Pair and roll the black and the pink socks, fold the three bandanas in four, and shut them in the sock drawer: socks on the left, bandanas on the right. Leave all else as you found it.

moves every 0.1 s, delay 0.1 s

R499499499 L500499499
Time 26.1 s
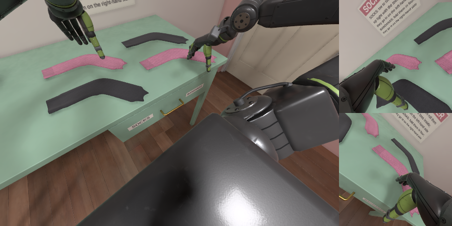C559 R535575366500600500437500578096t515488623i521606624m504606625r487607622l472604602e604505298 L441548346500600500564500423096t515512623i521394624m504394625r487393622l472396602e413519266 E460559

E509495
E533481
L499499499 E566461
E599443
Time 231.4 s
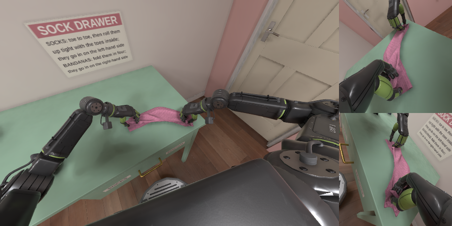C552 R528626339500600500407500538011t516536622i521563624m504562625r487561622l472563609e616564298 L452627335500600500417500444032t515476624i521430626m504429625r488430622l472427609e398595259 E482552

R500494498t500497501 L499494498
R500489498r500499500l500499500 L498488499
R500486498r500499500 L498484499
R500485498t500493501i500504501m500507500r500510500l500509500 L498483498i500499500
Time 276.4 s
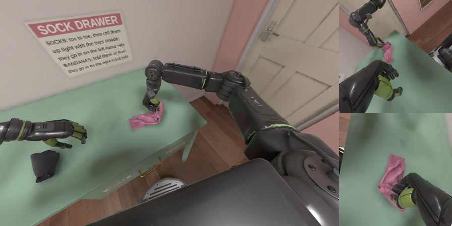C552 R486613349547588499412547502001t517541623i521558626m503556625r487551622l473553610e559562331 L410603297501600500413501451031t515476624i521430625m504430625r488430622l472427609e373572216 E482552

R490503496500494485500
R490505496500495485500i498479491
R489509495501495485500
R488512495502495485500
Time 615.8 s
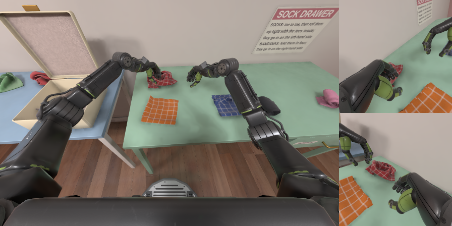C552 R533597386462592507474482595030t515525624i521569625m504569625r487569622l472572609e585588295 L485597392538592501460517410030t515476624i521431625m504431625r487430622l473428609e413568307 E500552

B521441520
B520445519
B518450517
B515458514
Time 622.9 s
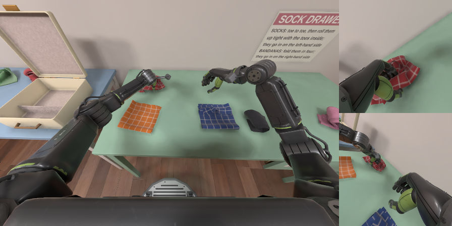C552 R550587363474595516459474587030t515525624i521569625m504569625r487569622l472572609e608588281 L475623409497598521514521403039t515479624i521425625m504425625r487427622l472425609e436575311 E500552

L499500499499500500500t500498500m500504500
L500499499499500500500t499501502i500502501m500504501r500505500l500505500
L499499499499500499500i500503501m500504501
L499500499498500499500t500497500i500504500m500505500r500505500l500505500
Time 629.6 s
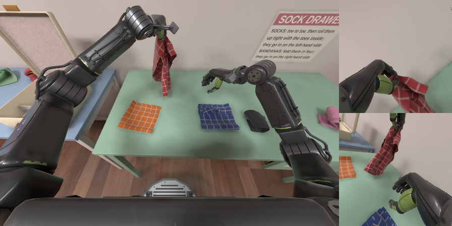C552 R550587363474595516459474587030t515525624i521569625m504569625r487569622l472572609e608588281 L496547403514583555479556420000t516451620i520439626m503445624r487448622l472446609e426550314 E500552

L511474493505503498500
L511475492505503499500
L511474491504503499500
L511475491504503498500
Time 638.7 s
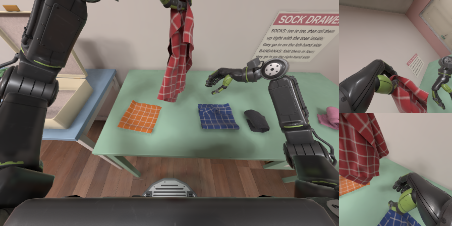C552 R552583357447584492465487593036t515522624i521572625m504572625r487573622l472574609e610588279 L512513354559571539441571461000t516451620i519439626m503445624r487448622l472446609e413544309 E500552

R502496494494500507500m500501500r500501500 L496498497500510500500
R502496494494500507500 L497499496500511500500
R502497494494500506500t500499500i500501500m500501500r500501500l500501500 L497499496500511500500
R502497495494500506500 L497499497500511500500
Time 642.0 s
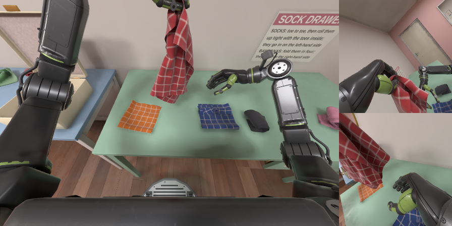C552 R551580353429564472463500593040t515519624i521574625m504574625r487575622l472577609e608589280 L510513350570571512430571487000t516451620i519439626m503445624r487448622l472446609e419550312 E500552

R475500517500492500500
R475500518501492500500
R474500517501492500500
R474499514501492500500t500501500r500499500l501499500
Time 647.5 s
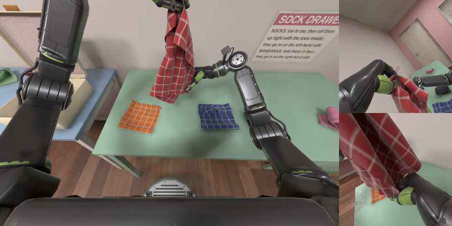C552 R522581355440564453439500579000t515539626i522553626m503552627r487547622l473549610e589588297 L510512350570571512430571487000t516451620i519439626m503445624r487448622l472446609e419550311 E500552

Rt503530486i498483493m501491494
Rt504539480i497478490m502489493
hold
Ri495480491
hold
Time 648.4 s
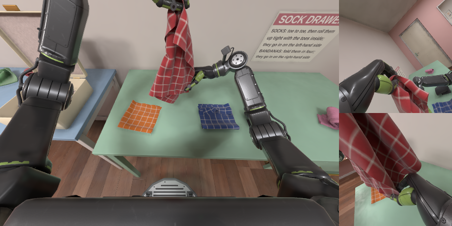C552 R522581355440564453439500579000t516541625i521550626m507553626r487547622l473549610e589588297 L510512350570571512430571487000t516451620i519439626m503445624r487448622l472446609e419550311 E500552

hold
hold
hold
hold
hold
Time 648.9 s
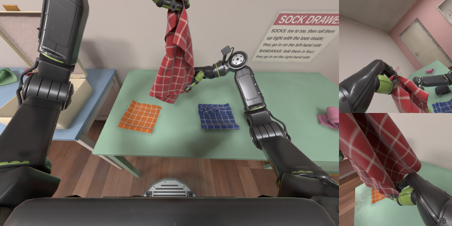C552 R522581355440564453439500579000t516541625i521550626m507553626r487547622l473549610e589588297 L510512350570571512430571487000t516451620i519439626m503445624r487448622l472446609e419550311 E500552

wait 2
B497497504
B488491514
B478482526
L503497493501500501500 B468473538
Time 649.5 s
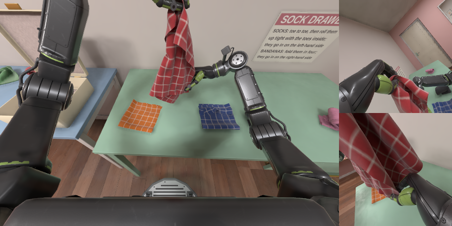C553 R522582355440564453439501579000t516541625i521550626m507554627r487547622l473549610e590588295 L510513350570571511431571487000t516451620i519439626m503445624r487448622l472446609e420549310 E500552

B461466547
Rm498486493 L504498495 B456462553
R502499500 B455461554
B457463552
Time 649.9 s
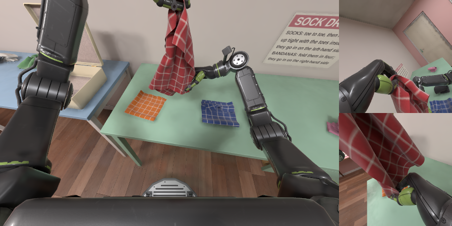C552 R522581355440564453439500579000t516542625i521550626m506555627r487547622l473549610e590588297 L510512349569571512430570488000t516451620i519439626m503445624r487448622l472446609e419549311 E500552

B463467546
Rt504535482 B470473537
B479482526
Ri498480490 B489491513
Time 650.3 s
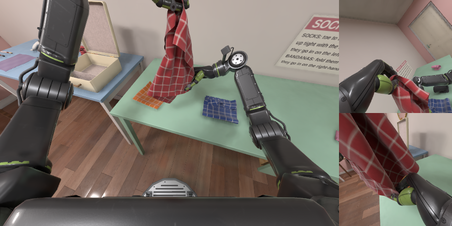C552 R522581356439564453439500579000t515543625i521551626m504554627r487547622l473549610e588588298 L509512351569571512430570487000t516451620i519439626m503445624r487448622l472446609e418549313 E500552

hold
Ri498479490
hold
L501498497
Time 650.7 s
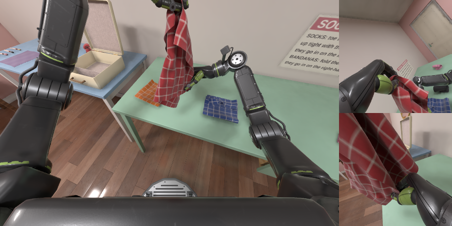C552 R522581356440564453439500579000t516545624i521553626m504553627r487547622l473549610e588588297 L509513351569571512430570487000t516451620i519439626m503445624r487448622l472446609e419549311 E500552

hold
hold
hold
hold
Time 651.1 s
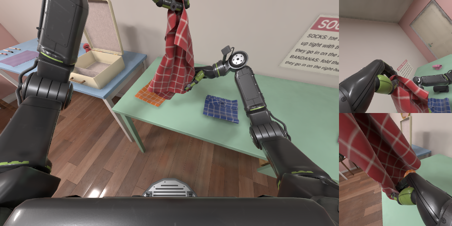C552 R522581355440564453439500579000t516545624i521553626m504553627r487547622l473549610e589588297 L510512350569571512430570487000t516451620i519439626m503445624r487448622l472446609e419549311 E500552

hold
hold
hold
hold
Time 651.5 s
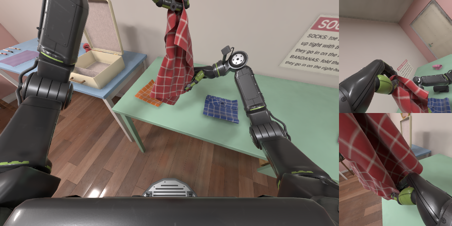C552 R522581355440564453439500579000t516545624i521553626m504553627r487547622l473549610e589588297 L510513350569571512430570487000t516451620i519439626m503445624r487448622l472446609e419549311 E500552

hold
hold
hold
hold
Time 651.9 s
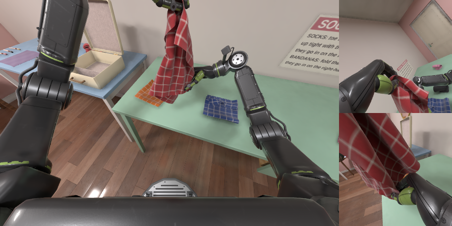C552 R522581355440564453439500579000t516545624i521553626m504553627r487547622l473549610e589588297 L510513350569571512430570487000t516451620i519439626m503445624r487448622l472446609e419549311 E500552

hold
hold
hold
hold
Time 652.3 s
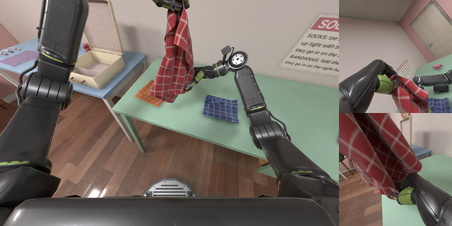C552 R522581355440564453439500579000t516545624i521553626m504553627r487547622l473549610e589588297 L510513350569571512430570487000t516451620i519439626m503445624r487448622l472446609e419549311 E500552

hold
hold
hold
hold
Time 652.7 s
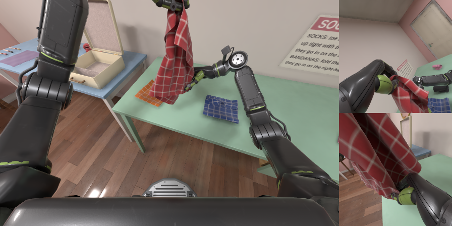C552 R522581355440564453439500579000t516545624i521553626m504553627r487547622l473549610e589588297 L510513350569571512430570487000t516451620i519439626m503445624r487448622l472446609e419549311 E500552

hold
hold
hold
hold
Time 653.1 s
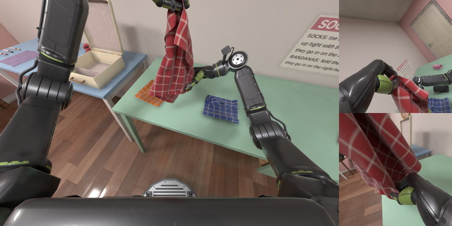C552 R522581355440564453439500579000t516545624i521553626m504553627r487547622l473549610e589588297 L510513350569571512430570487000t516451620i519439626m503445624r487448622l472446609e419549311 E500552

hold
hold
hold
hold
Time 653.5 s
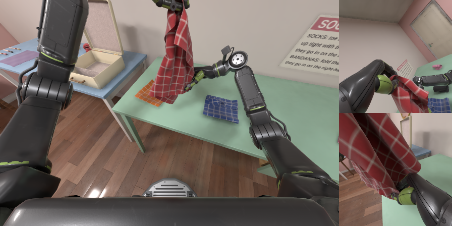C552 R522581355440564453439500579000t516545624i521553626m504553627r487547622l473549610e589588297 L510513350569571512430570487000t516451620i519439626m503445624r487448622l472446609e419549311 E500552

hold
hold
hold
hold
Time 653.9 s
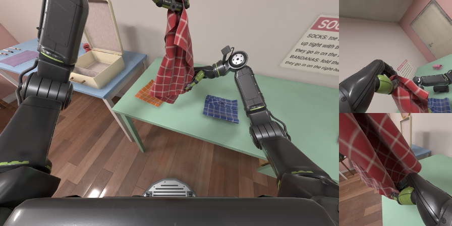C552 R522581355440564453439500579000t516545624i521553626m504553627r487547622l473549610e589588297 L510513350569571512430570487000t516451620i519439626m503445624r487448622l472446609e419549311 E500552

hold
R502498501501500498500 L500504499
R504498505503499497500 L500511499
R507497510506499494500 L501521500
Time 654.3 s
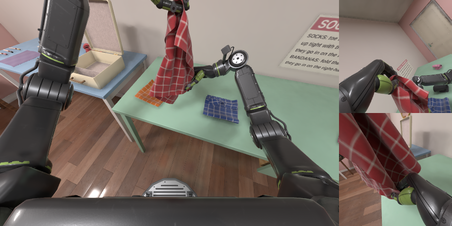C552 R523581356441566453438500579000t516545624i521553626m504553627r487547622l473549610e589587297 L510514350569571512430570487000t516451620i519439626m503445624r487448622l472446609e419550311 E500552

R509497513507498492500 L502529501
R511496515508498491500 L502532501
R511496515508498491500 L502532501
R510496514508498491500 L502532501
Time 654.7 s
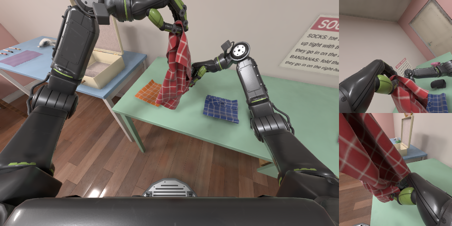C552 R527581362450577459436499577000t516545624i521554627m504552627r487547622l473549610e589581301 L511527351569571512430570487000t516451620i519439626m503445624r487448622l472446609e417558310 E500552

R510497514508498490500 L502532501
R510498514508498490500 L502532500
R510499513508498491500 L502532500e496520492
R509500512509496492500 L502529499e496517492
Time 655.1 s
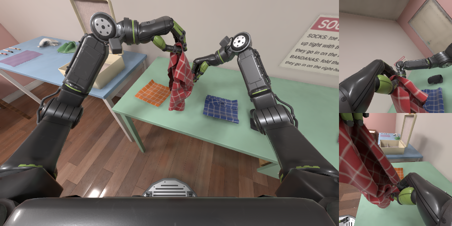C552 R533580369463587468434500575000t516545624i521554627m504552626r487547622l473549610e588574304 L512542352569571512430570487000t516451620i519439626m503445624r487448622l472446609e416569307 E500552

R507501510509493493500 L501524498501499500500
R505501507509491495500 L500520497
R505503505508490495500 L500518496500499500500
R505502505509490495500 L500517497
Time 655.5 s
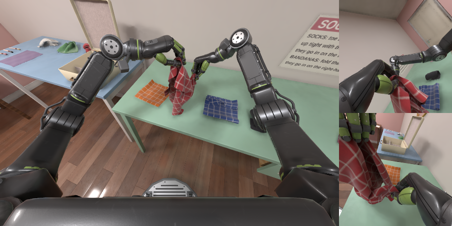C552 R536582374475594476426497567000t516546624i521554627m504552626r487547622l473549610e587570306 L512552351569571513430570487000t516451620i519439626m503445624r487448622l472446609e414575303 E500552

R504503505509489496500 L499517497500499500500
R504503505509489496500 L499517496500499500500
R504504505508489496500 L500517495500499500500
R504504505508489495500 L500517496500499500500
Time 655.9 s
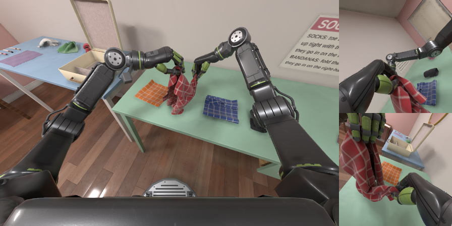C552 R539584377485598485415495553000t516546624i521554627m504552626r487547622l473549610e585568308 L512560350569571514431571486000t516451620i519439626m503445624r487448622l472446609e413581300 E500552

R504504504509489495500 L499518496500499500500
R504504504509489496500 L499517496500499500500
R505504505509490496500 L500517495500499500500
R505504504509490495500 L500517495500499500500
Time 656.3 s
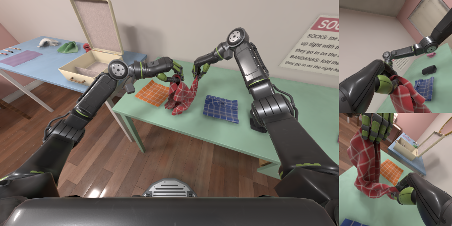C552 R541586380493600496407495537000t516546624i521554627m504552626r487547622l473549610e584567308 L512568349569571515431571485000t516451620i519439626m503445624r487448622l472446609e412585297 E500552

R504505503508489495500 L499517496500498500500
R504506503508489496500 L499517496
R504506503509490496500 L499518495e496508492
R505508502509493496500 L498520494500499500500
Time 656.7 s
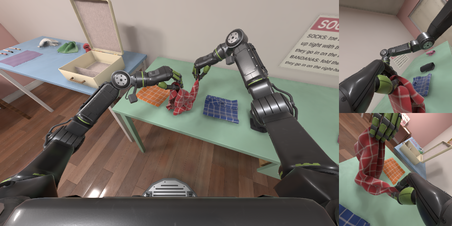C552 R543589383500600508402498522000t516547624i521554627m504552626r487547622l473549610e584566309 L512577348569571516431571483000t516451620i519439626m503445624r487448622l472446609e411590293 E500552

R505510502509498496500 L498524492500498500500
R505512501509503497500 L498527490
R505515500509505497500 L497530489501499500500
R505516500510506498500 L496530489500498500500
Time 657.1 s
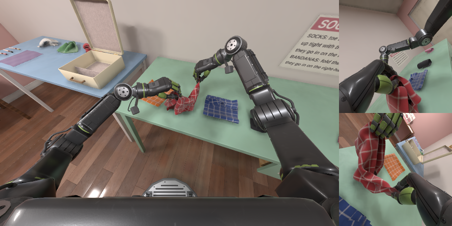C552 R546594385505597522402501520000t515547623i521555627m504552626r487547622l473549610e587570306 L511588344568571518432571482000t516451620i519439626m503445624r487448622l472446609e408595287 E500552

R504516499510507498500 L496530489500498500500
R504516498509507498500 L496530488500498500500
R503516498509507498500 L496529488
R502512499507505498500 L497523491500499500500
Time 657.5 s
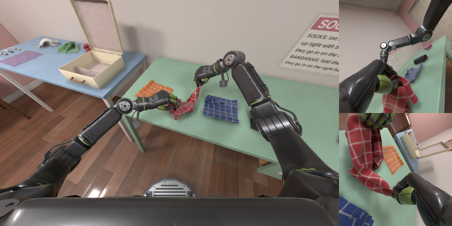C552 R548602385512593535405500530000t516548623i521555627m504552626r487547622l473549610e592579300 L509602340568571520432571480000t516451620i519439626m503445624r487448622l472446609e406601279 E500552

R502507499505503499500 L498514495
R501503499 L499506497
hold
hold
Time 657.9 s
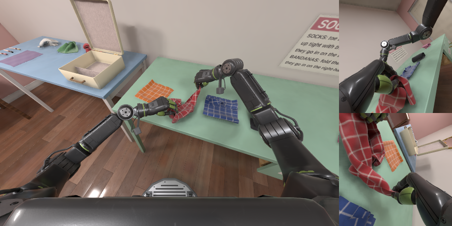C552 R549605386514591540406500534000t516548623i521555627m504551626r487547622l473549610e595583296 L508607338568571521433571479000t516451620i519439626m503445624r487448622l472446609e406604274 E500552

hold
hold
L500499499
L501499499
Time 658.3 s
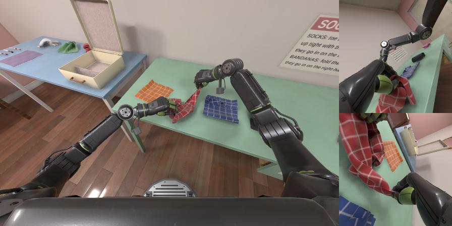C552 R549605386514591540406500534000t516548623i521555627m504551626r487547622l473549610e595583296 L508607338568571521433571479000t516451620i519439626m503445624r487448622l472446609e406604274 E500552

hold
hold
hold
hold
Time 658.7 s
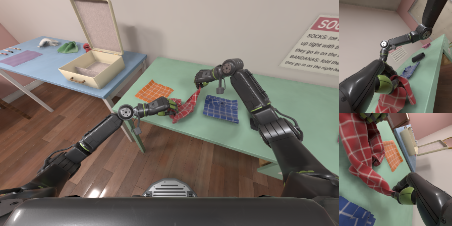C552 R549605386514591540406500534000t516548623i521555627m504551626r487547622l473549610e595583296 L508607338568571521432571479000t516451620i519439626m503445624r487448622l472446609e406604274 E500552

R499499498 L498499497
R499499496 L497499494
R498500493 L495499490
R497500492 L494499487
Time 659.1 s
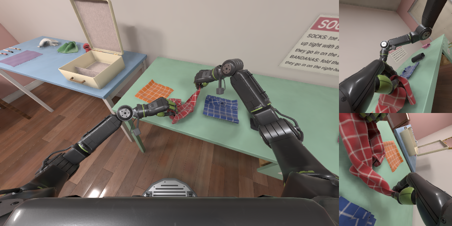C552 R548605385514591540406500534000t516548623i521555627m504551626r487547622l473549610e595583296 L508607336568571521432571479000t516451620i519439626m503445624r487448622l472446609e405604273 E500552

R497501491500501499500 L493498486e488495492
R498501491 L493499486e488495492
R497502491 L494501487e491498491
R497502491 L495504488e494501490
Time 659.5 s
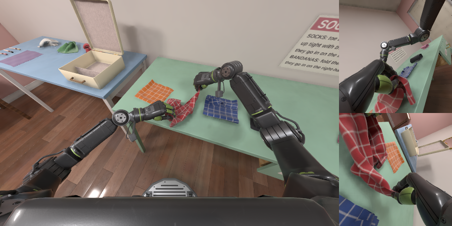C552 R547606382515591539406500535000t516548623i521555627m504551626r487547622l473549610e596585294 L505607332568571521432571479000t516451620i519439626m503445624r487448622l472446609e401603269 E500552

R497502492 L497508492e498503491
R498503493 L500511495e502505493
R498504494 L502513498e505506495
R499504495 L503513500e506507496
